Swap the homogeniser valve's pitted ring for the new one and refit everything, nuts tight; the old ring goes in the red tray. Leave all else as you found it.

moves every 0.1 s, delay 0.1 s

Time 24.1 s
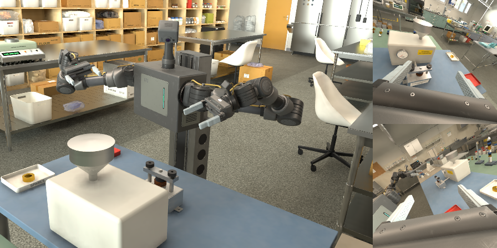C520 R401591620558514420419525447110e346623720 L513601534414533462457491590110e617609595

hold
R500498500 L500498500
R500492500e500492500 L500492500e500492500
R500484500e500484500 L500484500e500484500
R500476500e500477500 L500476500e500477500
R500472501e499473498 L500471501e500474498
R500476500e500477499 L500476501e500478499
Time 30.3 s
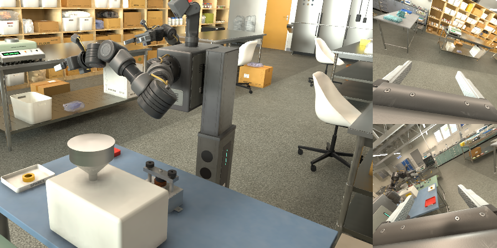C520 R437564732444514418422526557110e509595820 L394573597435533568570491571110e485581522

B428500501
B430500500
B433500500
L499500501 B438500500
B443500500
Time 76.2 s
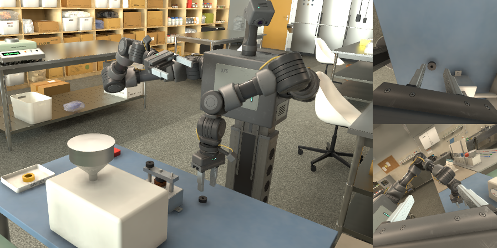C520 R501563556574514434433525430110e425595642 L529651507500600500421500438044e581549503

L506481486500520500500e511491498
L506482486500520500500
L505482486500521500500
L505483487500521500500
L505482486500520500500e509491500
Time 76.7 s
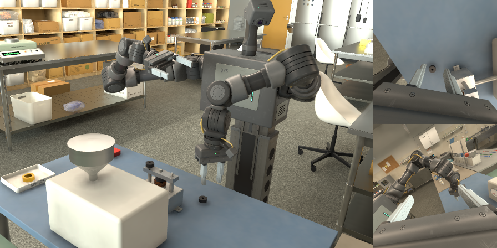C520 R502563556574514434433525430110e425595642 L531642501500600500405500469044e587544503

L505482486500519500500e510494499
L505484488500517500500
L504487490499514500500
L503491493500510500500
L501494496500506500500
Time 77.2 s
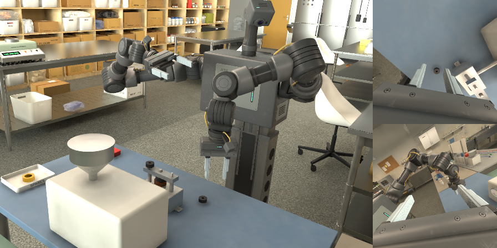C520 R502563556574514434433525430110e425595642 L534634494500600500400500499044e590540503

L501497498500503500500
hold
hold
hold
hold
R500500500501500500500
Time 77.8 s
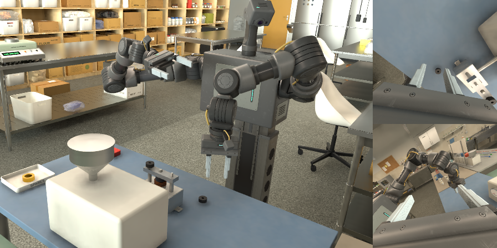C520 R501563556574514434433525430110e425595642 L534633493500600500400500505044e591539504

R501501498503500498500
R502503496506500496500
R502505493509500494500
R503507491512500493500
R504509489515501491500e502496489
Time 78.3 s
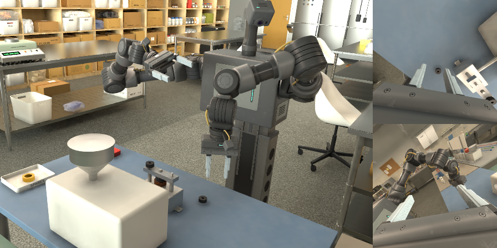C520 R502565554575516435435536433110e426595640 L534633493500600500400500505044e591539504

R505510488519501490500e502492487
R506513486522502488500e502491487 L500500500
R507515484525502487500
R508518482528503486500
R509519481531504486500e506491478
